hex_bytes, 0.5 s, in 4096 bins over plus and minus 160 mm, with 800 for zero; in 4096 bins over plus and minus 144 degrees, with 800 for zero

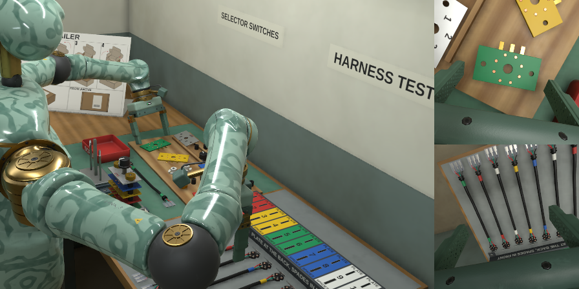R 46 575 854, 0 100 0, -48 0 87, 110. L -165 726 1639, 29 92 -27, -69 0 -73, 110. Base. Camera 764, 3 41 91, 100 -6 0

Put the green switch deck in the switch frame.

8008008008008008000007EB80D887800800800412800800800
